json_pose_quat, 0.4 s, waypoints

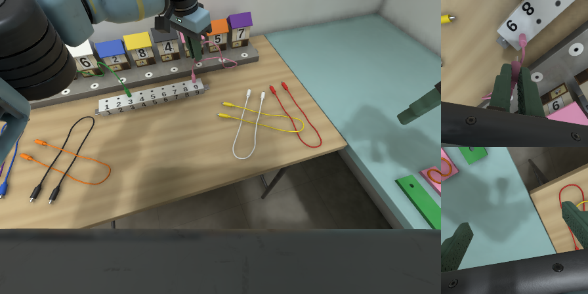R 428 -391 185, 8 1 -100, -7 100 1, 110. L 704 71 116, 9 -8 -99, 65 76 -1, 10. Base. Head 0 60. Camera 213 0 444, 50 0 -87, 0 -100 0
{"right": {"position": [0.428, -0.391, 0.185], "rotation": [0.038, -0.037, 0.999, 0.004], "gripper": 0.110}, "left": {"position": [0.704, 0.071, 0.116], "rotation": [0.055, 0.344, 0.937, -0.024], "gripper": 0.010}, "base": [0.000, 0.000, 0.000], "head": [0.001, 1.052]}

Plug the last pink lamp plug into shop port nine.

{"left": {"position": [0.733, 0.070, 0.120], "rotation": [0.176, 0.165, 0.970, -0.034], "gripper": 0.000}, "head": [-0.002, 1.051]}
